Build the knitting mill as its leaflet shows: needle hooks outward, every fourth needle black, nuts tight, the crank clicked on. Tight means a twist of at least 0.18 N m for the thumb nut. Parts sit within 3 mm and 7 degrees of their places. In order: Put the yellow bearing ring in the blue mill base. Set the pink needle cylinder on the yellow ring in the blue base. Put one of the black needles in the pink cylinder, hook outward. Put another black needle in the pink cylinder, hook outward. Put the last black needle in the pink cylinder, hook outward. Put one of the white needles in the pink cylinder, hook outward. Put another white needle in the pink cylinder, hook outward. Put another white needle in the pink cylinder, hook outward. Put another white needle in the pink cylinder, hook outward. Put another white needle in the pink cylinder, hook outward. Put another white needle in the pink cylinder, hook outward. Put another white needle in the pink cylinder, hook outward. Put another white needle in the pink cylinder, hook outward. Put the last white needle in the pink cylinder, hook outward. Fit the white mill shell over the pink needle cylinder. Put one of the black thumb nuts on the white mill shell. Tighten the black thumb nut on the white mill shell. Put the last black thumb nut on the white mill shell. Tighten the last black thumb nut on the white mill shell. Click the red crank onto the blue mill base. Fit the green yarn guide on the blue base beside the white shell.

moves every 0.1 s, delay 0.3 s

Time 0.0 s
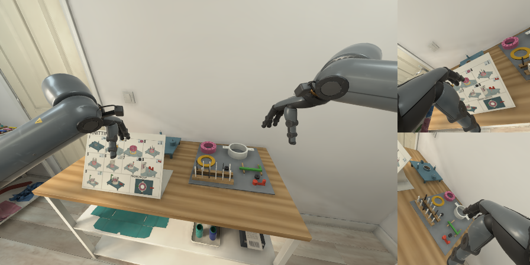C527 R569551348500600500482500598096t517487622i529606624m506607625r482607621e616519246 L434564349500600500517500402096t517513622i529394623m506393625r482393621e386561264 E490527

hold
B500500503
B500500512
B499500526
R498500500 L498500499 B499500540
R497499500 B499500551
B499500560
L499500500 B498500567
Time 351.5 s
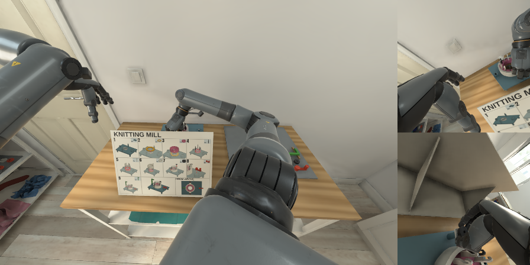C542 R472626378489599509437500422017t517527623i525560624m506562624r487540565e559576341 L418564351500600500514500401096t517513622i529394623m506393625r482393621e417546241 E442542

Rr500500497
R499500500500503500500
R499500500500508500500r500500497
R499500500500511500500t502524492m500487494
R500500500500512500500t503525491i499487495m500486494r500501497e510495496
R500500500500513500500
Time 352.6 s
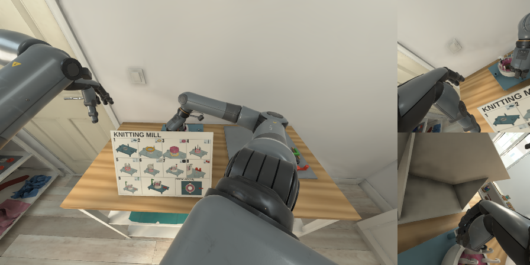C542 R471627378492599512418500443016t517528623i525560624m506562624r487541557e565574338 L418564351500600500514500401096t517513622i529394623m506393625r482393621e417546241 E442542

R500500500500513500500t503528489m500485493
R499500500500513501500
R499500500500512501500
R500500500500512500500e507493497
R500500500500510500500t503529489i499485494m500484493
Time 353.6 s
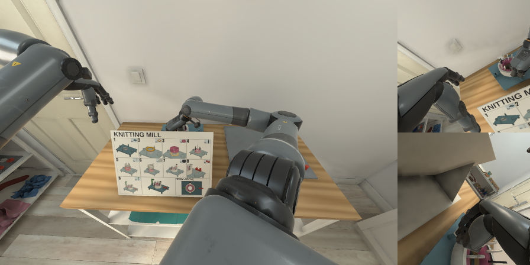C542 R471627378496599514403499477016t516528623i525560624m506562625r486543556e572571335 L418564351500600500514500401096t517513622i529394623m506393625r482393621e417546241 E442542

Rt500499500i500499500m500499500
Ri500501500m500501500
Rt500499500i500501500m500502500
Rt500499500i500502500m500502500
Rt500498500i500502500m500502500
Rt500492500i501511500m500509500r500499504
Rt500491500i501515500m500511500r500499505
Rt500494500i501511500r500500506
Rr500499505
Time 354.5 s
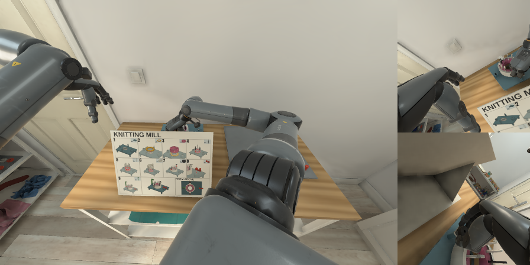C542 R471627378496599514403499477023t517525623i525563625m506566625r486543556e572571335 L418564351500600500514500401096t517513622i529394623m506393625r482393621e417546241 E442542

Rr500499505
hold
Rr500499502
hold
R501500501500492499500
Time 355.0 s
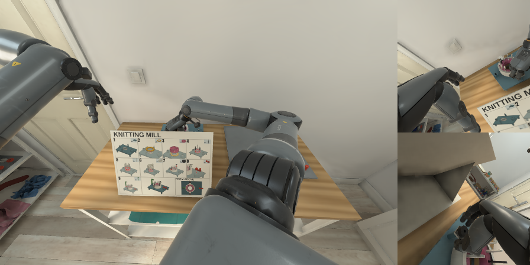C542 R471627378496599514403499477042t516517623i526576625m506576625r487541565e572571335 L418564351500600500514500401096t517513622i529394623m506393625r482393621e417546241 E442542

R501500503500479499500
R498499506500477500500
R492499508500487500500
R490500505500496500500
R491500496
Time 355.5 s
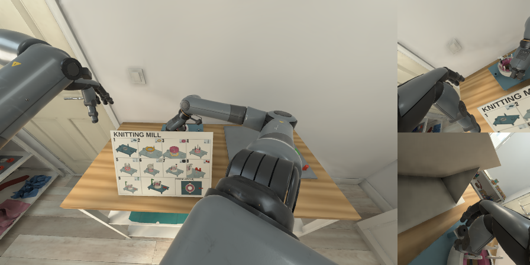C542 R471627379493599513411500455042t516517623i526576625m506576625r487540566e567572337 L418564351500600500514500401096t517513622i529394623m506393625r482393621e417546241 E442542

R496499488
R502499485
R503500484
R497500483t503504500
R496499484t503506500
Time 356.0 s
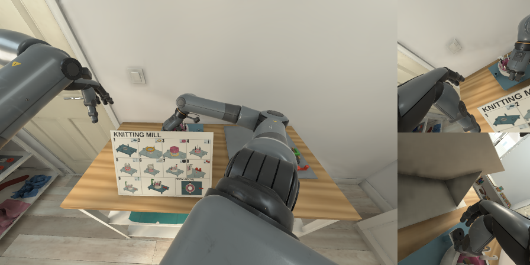C542 R468627377493599513412500452045t514514623i526576625m506576625r487540566e566573338 L418564351500600500514500401096t517513622i529394623m506393625r482393621e417546241 E442542

R500499485t503509500
R507500495t502509500
R515500511t500504500e506496497
R510500523t499499500e497497503
R496500528e484502510
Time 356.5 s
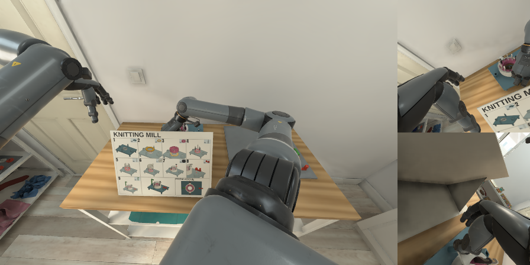C542 R469626371493599513412500452041t518519624i526576625m506576625r487540566e569572336 L418564351500600500514500401096t517513622i529394623m506393625r482393621e418546241 E442542

R489500522
R492500510
hold
R501499499
hold
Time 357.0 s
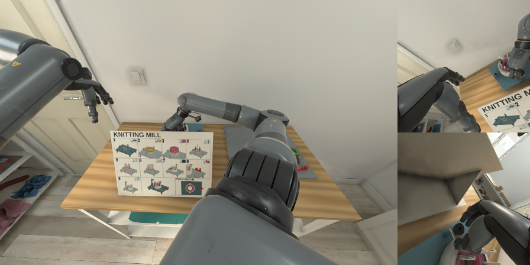C542 R469627381493599512412500452041t517518624i526576625m506576625r487540566e564573339 L418564351500600500514500401096t517513622i529394623m506393625r482393621e418546241 E442542

hold
hold
hold
hold
hold
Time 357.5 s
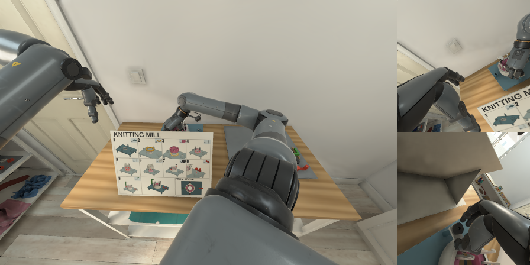C542 R469627381493599512412500452041t517518624i526576625m506576625r487540566e564573339 L418564351500600500514500401096t517513622i529394623m506393625r482393621e417546241 E442542

R505499495t500504500i500495500m500495500
R509498491500498500500t500511498i500494499m500494498
R508499493500489500500t500501500i500498500m500497500
R504500497500480500500t500506499i500496500m500496499
R500500500500475500500t501518495i499490498m500490497r500500498
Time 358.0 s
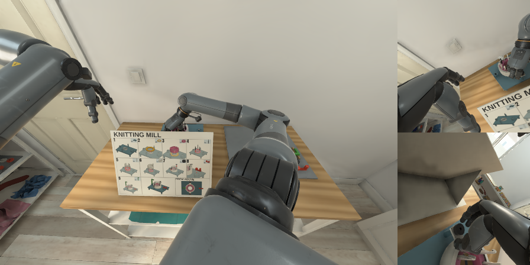C542 R471626379493599512413500451034t517522623i526572624m506572625r487540566e566572338 L418564351500600500514500401096t517513622i529394623m506393625r482393621e418546241 E442542

R499501500500476499500t500504500i500498500m500498500r500500501
R500500500500485499500t500494501i500503500m500503501r500500501
Rt499491502i501506501m500506502
R500500499500499500500t499492502
Rt500497500i500501500m500501500
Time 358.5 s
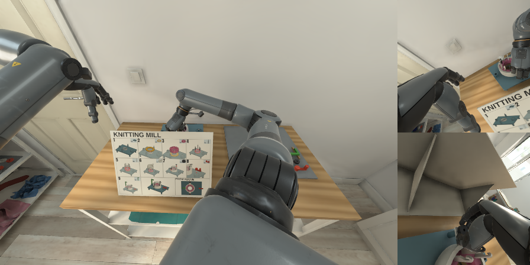C542 R472626378489599509436500423024t518527623i525568624m506568624r487540566e559574341 L418564351500600500514500401096t517513622i529394623m506393625r482393621e417546241 E442542

Rt500501500
hold
Rt500504500i500498500m500497500
Rt500506500i500496500m500495500
hold
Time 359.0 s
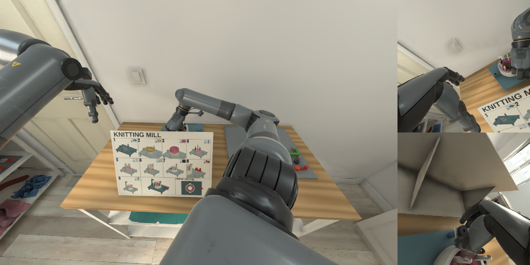C542 R472627379489599509437500422032t517522624i526571624m506571624r487540567e558575342 L418564351500600500514500401096t517513622i529394623m506393625r482393621e417546241 E442542

Rt500505500i500496500m500495500
Rt500499500i500496500m500495500
Rm500495500
Ri500496501m500501500
Rm500501500
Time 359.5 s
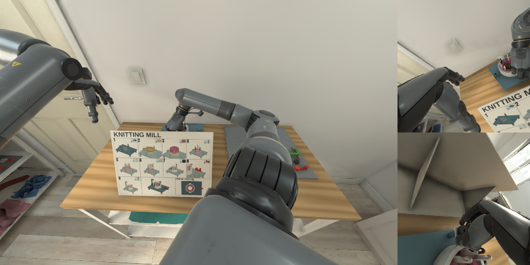C542 R472626379489599509437500422022t517526624i525565624m506565625r487540567e558575342 L418564351500600500514500401096t517513622i529394623m506393625r482393621e417546241 E442542

R500500500i500495500
Rt500507499i500497499m500496499
Rt501515496i499493497m500492497r500500497
Rt501517496i499492497m500492497
Rt502518495i499490497m500491497r500500497
Rt502521493i499489496m500490496r500500497
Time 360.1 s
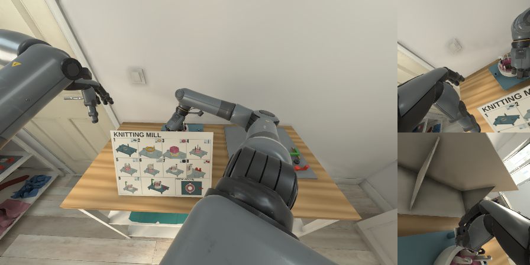C542 R472626379489599509437500422018t517528623i525562625m506563624r487540565e559575342 L418564351500600500514500401096t517513622i529394623m506393625r482393621e417546241 E442542

R500500500500501500500t502522493i499488496m500489496r500500497
R500500500500505500500r500500497
R499499500500510500500m500489495r500500497
R499499500500512500500
R499500500500513500500r500501497e511493496
R499500500500513500500
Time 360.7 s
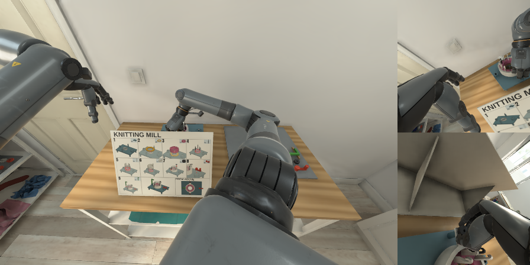C542 R472627378490599509433500426017t517529623i525562625m506563625r487540561e560574341 L418564351500600500514500401096t517513622i529394623m506393625r482393621e417546241 E442542

R499499500500512500500
R500500501500512500500r500501499
R499500501500512500500
R499500501500512500500t503523492i499488496m500488495r500502499
R499500501500513501500t503527490i499487495m500487494
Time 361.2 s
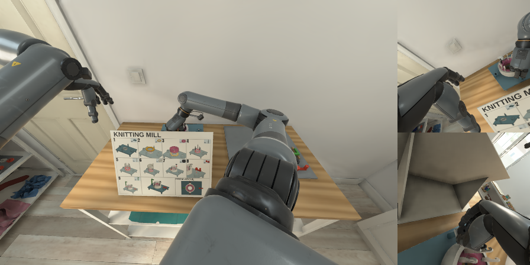C542 R471626378493599511416500445017t517529623i525562625m506563624r487541557e565572339 L418564351500600500514500401096t517513622i529394623m506393625r482393621e417546241 E442542

R499500501501513501500t504530488i499485494m500486493
R499500501501512500500t504531487i499484494m500485493
R499499501500512500500
R499499501500512500500
R499499501500508500500
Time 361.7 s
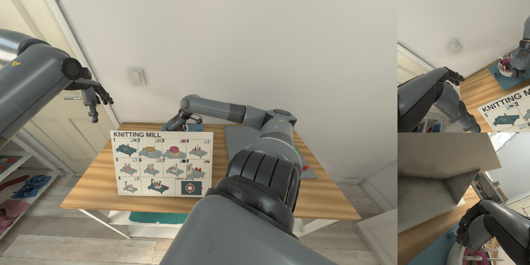C542 R471627378495599513406500466016t517529623i525562624m506563624r486543556e570570336 L418564351500600500514500401096t517513622i529394623m506393625r482393621e417546241 E442542

hold
hold
R500500501500496500500t502523492i499488496m500488495
R500500501500492500500t501508498i500496499m500496499
R500499501500488500500t500499500i500501500m500501500
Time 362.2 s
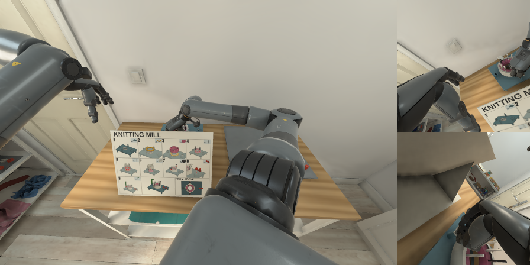C542 R471626378497599513403500477016t517529623i525562624m506563624r486543556e571569335 L418564351500600500514500401096t517513622i529394623m506393625r482393621e417546241 E442542

R500500501500485500500i500501500m500501500
R501500501500478500500t499499500i500501500m500502500
R501500500500471500500t499498500i500502500m500502500
R501500500500468500500t499495500i501505500m500506500r500499502
R501500500500470500500t499494500i501507500m500506500r500498505
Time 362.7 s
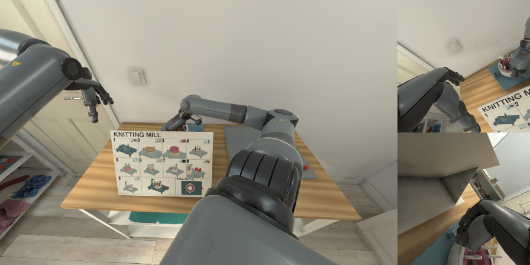C542 R471626379493599512411500454021t518527623i525565625m506565625r486543556e567571338 L418564351500600500514500401096t517513622i529394623m506393625r482393621e417546241 E442542

R500500500500481500500t500497500r500497506
Ri500502500r500498507e494497504
Rr500499505
Rr500500504
hold
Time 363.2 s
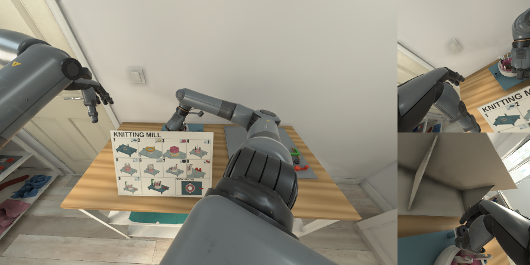C542 R471626379489599509437500422033t517522623i526572625m506571625r487541561e559574342 L418564351500600500514500401096t517513622i529394623m506393625r482393621e418546241 E442542

hold
Rt500503500i500496500m500497500
Rt500505500i499494500m500495500
Ri499494500m500495500
Rt500504500i499493500m500495500
Rt500504500i499493500m500495500
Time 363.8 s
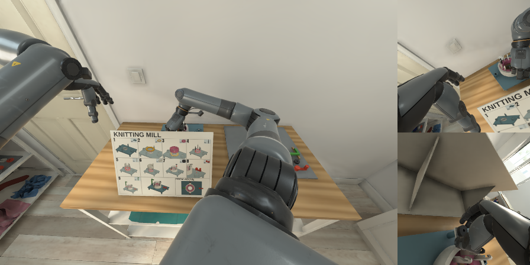C542 R472626379489599509437500423028t517524623i525568625m506569625r487540566e559573342 L418564351500600500514500401096t517513622i529394623m506393625r482393621e417546241 E442542

Ri500498499m500495500
Rt500501500i500496499m500499500
Rt501513496i499491497m500495497r500500499
Rt502523493i499486496m500490495r500500497
Rt502523492i499485495m500489495
Rt502523492i499485495r500500497
